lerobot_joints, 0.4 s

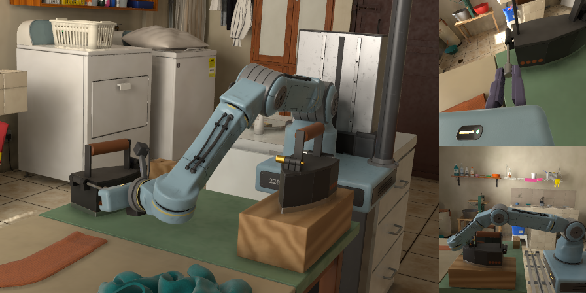R joints -3 75 -14 59 -95 102 -80, 677 -218 78, -24 -96 -17, -97 24 1, 13. Torso joints 520. Base. Camera 1660 542 467, -87 -45 -22, -47 88 6
{"j1.pos": -3.1, "j2.pos": 75.0, "j3.pos": -13.5, "j4.pos": 58.8, "j5.pos": -95.4, "j6.pos": 101.7, "j7.pos": -80.4, "grip.pos": 18, "t1.pos": 520.2, "forward.pos": 0.0, "left.pos": 0.0, "turn_left.pos": 0.0}

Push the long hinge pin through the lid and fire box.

{"j1.pos": -2.5, "j2.pos": 75.0, "j3.pos": -13.8, "j4.pos": 59.2, "j5.pos": -95.6, "j6.pos": 101.0, "j7.pos": -79.9, "grip.pos": 0, "t1.pos": 520.3, "forward.pos": 0.1, "left.pos": -0.2, "turn_left.pos": 0.0}
